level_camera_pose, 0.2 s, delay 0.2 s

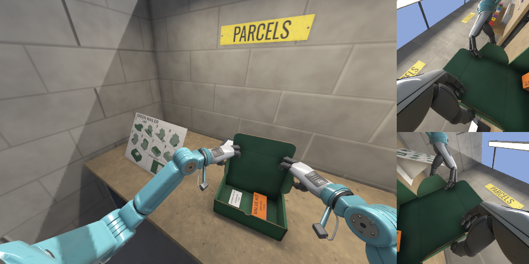R 323 366 346, 12 72 69, -38 -60 70, 43, tips 13 18 124, 21 75 125, 4 77 125. L 135 365 434, 45 72 53, -78 60 -15, 42, tips 13 -18 124, 21 -75 125, 4 -76 125. Base. Head 25 28. Camera 560, 0 48 88, 100 0 0
R581591337512572569462440570043t500500500i500500500m500500500 L534591359545572553422560485042t500500500i500500500m500500500 B500500500 E500500

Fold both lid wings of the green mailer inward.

R578593337512574567453445569029t502502501i500498500m500496500 L536593357544574552417555492039t502499501i500502500m500503501
